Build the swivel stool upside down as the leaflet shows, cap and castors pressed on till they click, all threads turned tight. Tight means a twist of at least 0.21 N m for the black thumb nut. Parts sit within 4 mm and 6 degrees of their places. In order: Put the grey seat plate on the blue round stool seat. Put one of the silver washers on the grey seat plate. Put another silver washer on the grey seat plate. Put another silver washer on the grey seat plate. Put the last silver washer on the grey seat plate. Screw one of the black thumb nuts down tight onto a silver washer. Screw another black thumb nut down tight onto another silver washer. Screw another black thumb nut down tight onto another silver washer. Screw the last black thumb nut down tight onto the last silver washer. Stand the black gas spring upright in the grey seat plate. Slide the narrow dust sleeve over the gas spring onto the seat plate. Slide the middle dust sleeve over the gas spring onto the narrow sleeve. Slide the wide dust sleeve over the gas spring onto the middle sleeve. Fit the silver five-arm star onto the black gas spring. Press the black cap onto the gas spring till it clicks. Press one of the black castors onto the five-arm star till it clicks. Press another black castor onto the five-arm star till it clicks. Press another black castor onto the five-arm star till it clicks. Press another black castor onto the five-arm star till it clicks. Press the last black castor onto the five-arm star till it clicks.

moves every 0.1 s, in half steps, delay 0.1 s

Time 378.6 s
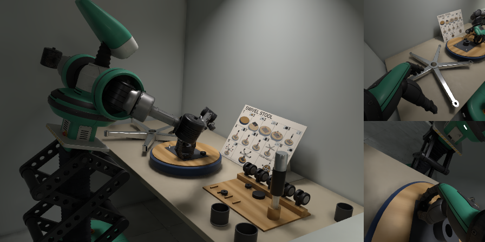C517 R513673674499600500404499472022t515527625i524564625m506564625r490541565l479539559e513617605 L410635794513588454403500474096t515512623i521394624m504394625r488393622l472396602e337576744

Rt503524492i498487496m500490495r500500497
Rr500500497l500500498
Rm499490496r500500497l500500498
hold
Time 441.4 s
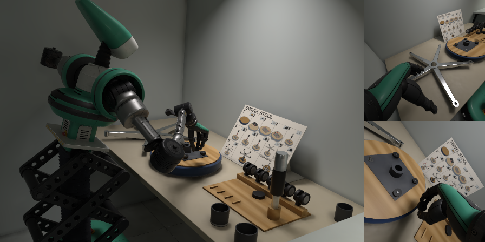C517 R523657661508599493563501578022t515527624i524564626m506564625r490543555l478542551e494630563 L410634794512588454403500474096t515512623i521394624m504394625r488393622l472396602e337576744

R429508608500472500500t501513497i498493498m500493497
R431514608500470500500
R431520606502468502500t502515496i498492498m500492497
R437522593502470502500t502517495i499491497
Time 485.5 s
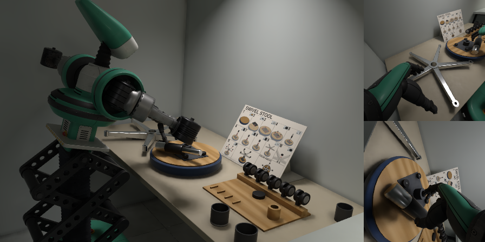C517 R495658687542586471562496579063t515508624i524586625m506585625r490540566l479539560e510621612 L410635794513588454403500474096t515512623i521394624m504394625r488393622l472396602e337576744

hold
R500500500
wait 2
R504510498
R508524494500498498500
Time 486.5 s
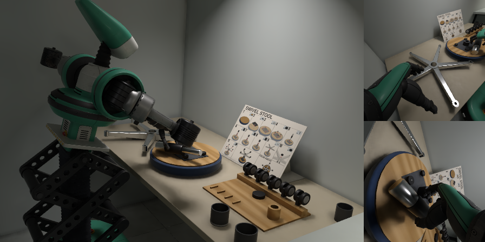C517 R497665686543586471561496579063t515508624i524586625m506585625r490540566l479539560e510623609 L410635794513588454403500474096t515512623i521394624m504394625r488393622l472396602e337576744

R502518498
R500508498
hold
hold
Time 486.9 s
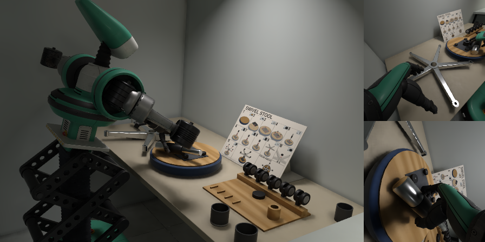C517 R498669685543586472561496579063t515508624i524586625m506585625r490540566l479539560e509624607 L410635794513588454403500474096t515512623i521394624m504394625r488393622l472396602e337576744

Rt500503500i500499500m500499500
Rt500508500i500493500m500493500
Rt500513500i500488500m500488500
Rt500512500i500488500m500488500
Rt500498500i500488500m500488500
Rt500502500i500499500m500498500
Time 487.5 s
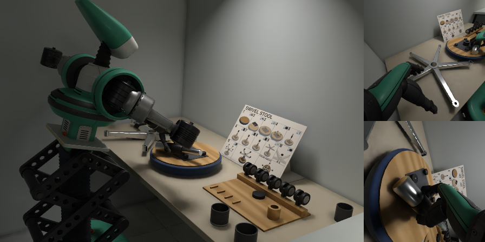C517 R498668685543586472561496579045t515516624i524575626m506576626r490540566l479539560e509624607 L410635794513588454403500474096t515512623i521394624m504394625r488393622l472396602e337576744

Rt502524495i499491498m500491497r500501498l500500498
R500500498t504545485i498484495m499484493r500500497
Rt506551479i497477493m499477490r500500497l501500497
Rr500500497
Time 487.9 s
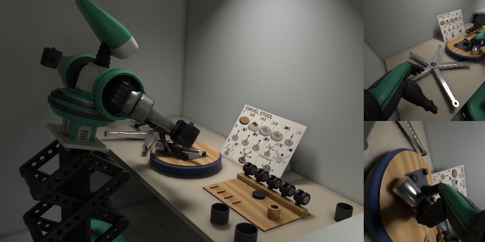C517 R498669685543586472561496579042t515517624i524573625m507575625r490540564l479539558e509624607 L410635794513588454403500474096t515512623i521394624m504394625r488393622l472396602e337576744

Rt505550478i497473491m499473489r500500497l501501497
Rr500500497
Rr500500497l500500498
Rr500501497l500500498
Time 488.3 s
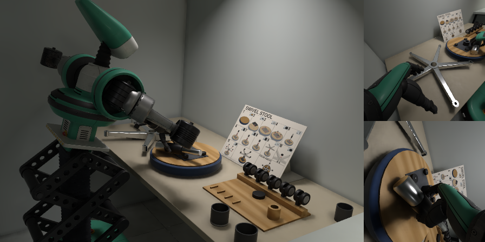C517 R498669685543586472561496579041t516518624i523573625m506575625r491540560l479540554e509624607 L410635794513588454403500474096t515512623i521394624m504394625r488393622l472396602e337576744

hold
R500494500
R500486500r499501498l500501498
R500476500
R502466500500500502500
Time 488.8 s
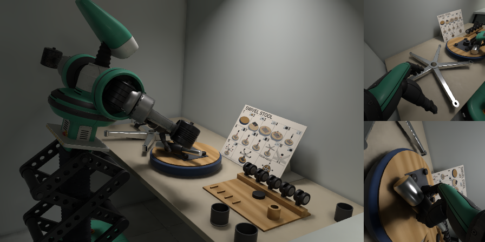C517 R498668685543586471561496579041t516518624i524573625m507575625r490541557l479541552e509624607 L410635795512588454403500474096t515512623i521394624m504394625r488393622l472396602e337576744

R504458498502500506500t503550478r500502499l500501499
R508458494507498512500e515480473
R513462489511496519500e516478451
R521464485515496527500e515478431
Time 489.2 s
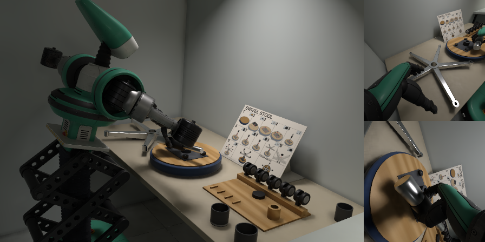C517 R499661684537589475560497580041t516518624i524573625m507575625r490543555l478542551e511621604 L410635795513588454403500474096t515512623i521394624m504394625r488393622l472396602e337576744

R523462483520494533500e510478419
R521462487522494535500e504478420
R520460491520494537500e500476428
R518454497520494537500e499474438
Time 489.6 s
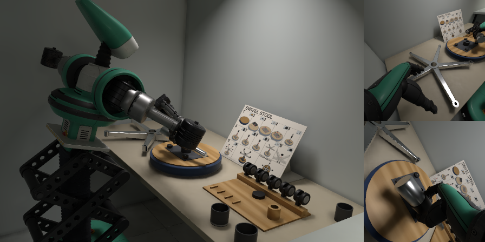C517 R503655682515598488557501582041t515518624i523573625m507575625r490543555l478542551e513617589 L410634794513588454403500474096t515512623i521394624m504394625r488393622l472396602e337576744

R520446501522494535500e499474448
R520438507522494535500e500474460
R521430513520496535500e503478474
R519420519520496535500e503480490
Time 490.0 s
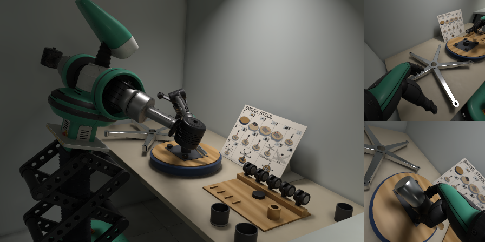C517 R507645683489599503553504585041t514518624i523573625m506575626r490543555l478542551e513612578 L410635794513588453403500474096t515512623i521394624m504394625r488393622l472396602e337576744

R517416523522494537500e506486500
R518412529522494537500e507490510
R518418529520494535500e507496520
R517430527520494535500e505500518
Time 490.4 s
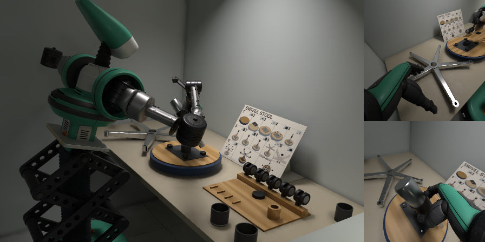C517 R509629689462591516548505588041t512519624i523573625m506576626r490543555l478542551e514609577 L410634794513588454403500474096t515512623i521394624m504394625r488393622l472396602e337576744

R517450521520494535500
R517466515522494535500
R515480511522494535500t510549478i498475492m499472488
R512494505520496537500
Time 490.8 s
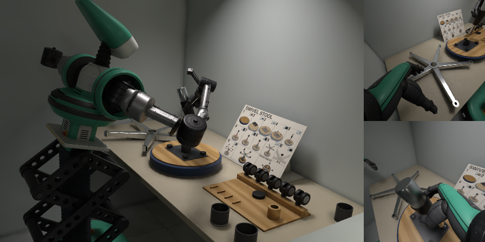C517 R512620694439575525542504591041t510519624i523573625m506576626r490543555l478542551e514611581 L410635795512588454403500474096t515512623i521394624m504394625r488393622l472396602e337576744

R510500501520494535500
R510508501520494535500
R512510505518496533500
R510510505515496527500t511549478
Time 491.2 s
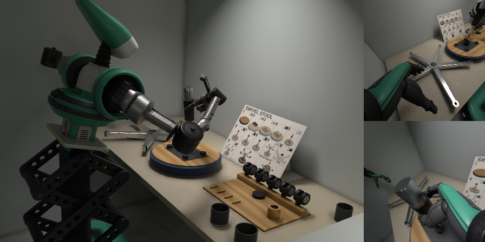C517 R513620696421552532538501593041t511519624i524572625m507576626r490543555l478542551e511618582 L410635794513588454403500474096t515512623i521394624m504394625r488393622l472396602e337576744

R508508504511496519500
R504510500507498510500
R502508500502500504500t512550478
hold
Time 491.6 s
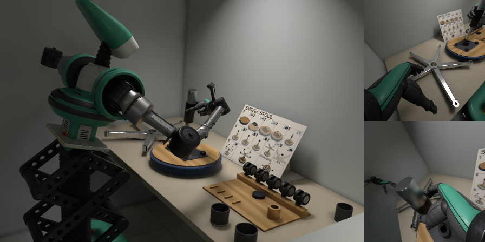C517 R515623696415540533536500593040t512519624i524572625m507576626r490543555l478542551e508624585 L410635795513588454403500474096t515512623i521394624m504394625r488393622l472396602e337576744

R498498500500500500500
R498496498
hold
hold
hold
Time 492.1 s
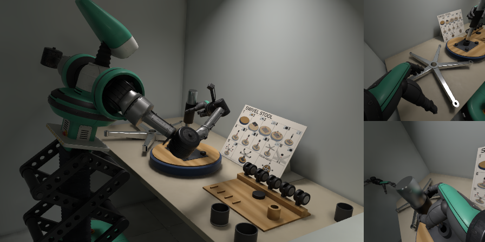C517 R515624697414540533536500593040t514519624i525572625m507575626r490543555l478542551e508624585 L410635795513588454403500474096t515512623i521394624m504394625r488393622l472396602e337576744

hold
hold
R498494498
Rt511550477i496475492m498472488
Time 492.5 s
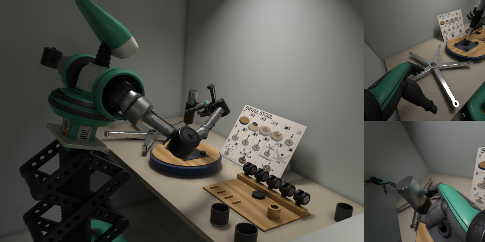C517 R515624696414540533536500593040t514519624i524572625m507575626r490543555l478542551e508624585 L410635795513588454403500474096t515512623i521394624m504394625r488393622l472396602e337576744

hold
hold
R498496500498500496500
R494496502494500492500
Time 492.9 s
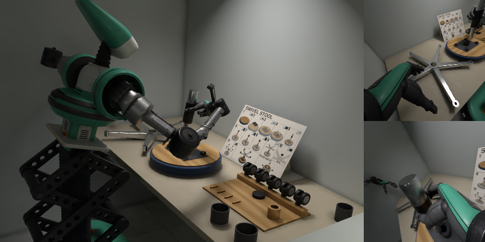C517 R515623696414540533536500593040t518519624i522573625m505574625r490543555l478542551e508624585 L410635795513588454403500474096t515512623i521394624m504394625r488393622l472396602e337576744

R492498502489500489500t505549478m500474489
R492500502489500487500
R494504502492500490500
R496504500
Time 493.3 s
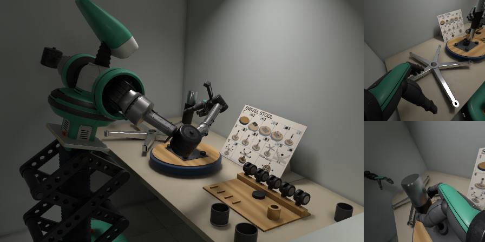C517 R513625697418549530536503593040t518519624i522573625m505574625r490543555l478542551e509622585 L410635795513588454403500474096t515512623i521394624m504394625r488393622l472396602e337576744

R498504500t504549478
hold
hold
hold
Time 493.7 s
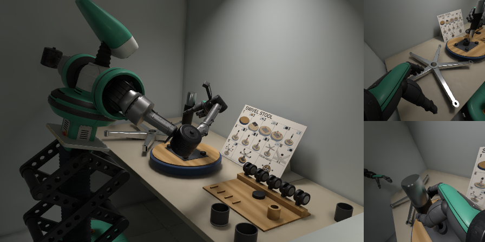C517 R513626697418550530536504593040t517519624i522572625m505574626r490543555l478542551e509622585 L410635795512588454403500474096t515512623i521394624m504394625r488393622l472396602e337576744

R500494498502500496500t504549478i499475492m500474488
R500496498504500492500
R498496498507500488500
R498498500509500486500i498479493m502473488e499498490
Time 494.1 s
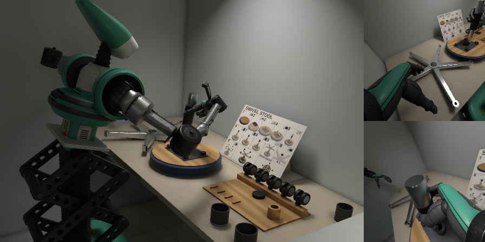C517 R513626697420552531536501593027t517526623i523564623m504572625r490544555l478542550e509622585 L410635795513588454403500474096t515512623i521394624m504394625r488393622l472396602e337576744

R496500500507500488500t503545478i497479493m501472489
R498500500503500490500
hold
R500498498t498543478i498480492
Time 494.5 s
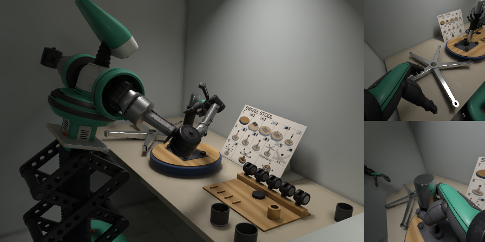C517 R513627698424557533536493593023t523528623i522563624m508569625r490544555l478542550e509622583 L410635794513588454403500474096t515512623i521394624m504394625r488393622l472396602e337576744

R502498498500500498500
hold
Rt497542479
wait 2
R500494498t496543478i498481493
R498488498
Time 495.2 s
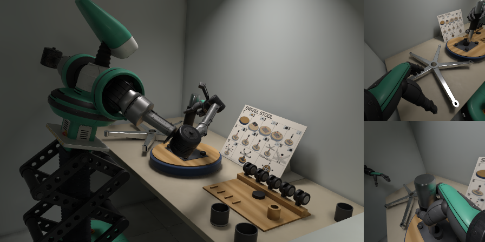C517 R513627698424557533536494593023t523528623i523562623m508569625r490544555l478542550e509622583 L410635794513588454403500474096t515512623i521394624m504394625r488393622l472396602e337576744

R496486500502500492500
R492486502501500486500i496484494
R488488503499500480500
R484490503499500478500
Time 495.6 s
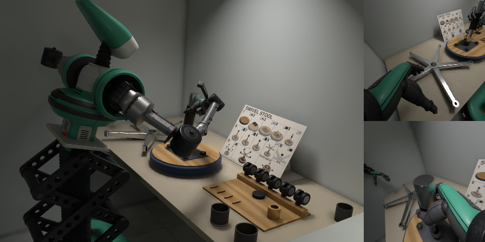C517 R513626698427560533536492593023t521527623i525561623m508569625r490544555l478542550e509621583 L410635795512588454403500474096t515512623i521394624m504394625r488393622l472396602e337576744

R486492503499500480500
R490494501499500484500t496543479
hold
hold
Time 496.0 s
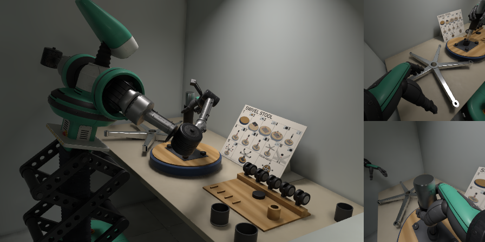C517 R510626699436569533534488593023t521527623i523562623m508569625r490544555l478542550e510620582 L410635795513588454403500474096t515512623i521394624m504394625r488393622l472396602e337576744

hold
hold
R500496498
R500498498
R500498498
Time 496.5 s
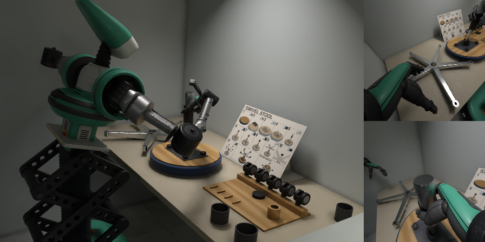C517 R510626699436570533534487593023t521527623i523562623m508569625r490544555l478542550e510620581 L410635795513588454403500474096t515512623i521394624m504394625r488393622l472396602e337576744

R500500498
R500502498t495543478i498484494m497475487
R500504498
R500506498
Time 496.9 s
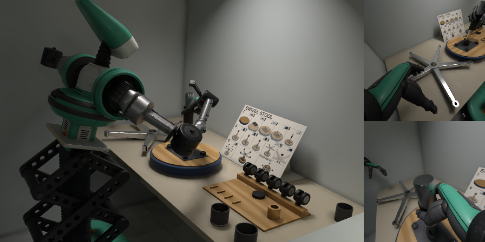C517 R510627698436570533534487593023t521527623i524561623m508568625r490544555l478542550e510620581 L410635794513588454403500474096t515512623i521394624m504394625r488393622l472396602e337576744

R500494498
hold
Ri497486495
hold
